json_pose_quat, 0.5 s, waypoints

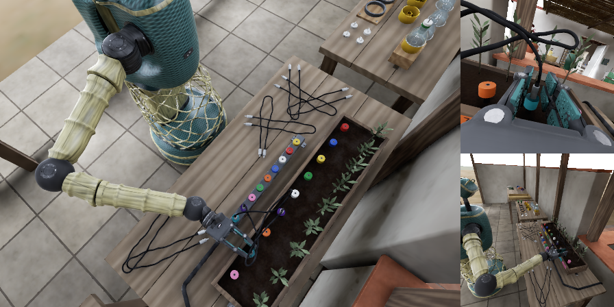R 885 -531 132, 100 -2 1, -2 -100 0, 26. Camera 931 -605 1100, -28 30 -91, 81 59 -5
{"arm": {"position": [0.885, -0.531, 0.132], "rotation": [0.006, 0.702, -0.007, 0.712], "gripper": 0.026}}

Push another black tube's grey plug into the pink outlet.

{"arm": {"position": [0.721, -0.557, 0.145], "rotation": [0.008, 0.773, 0.069, 0.631]}}
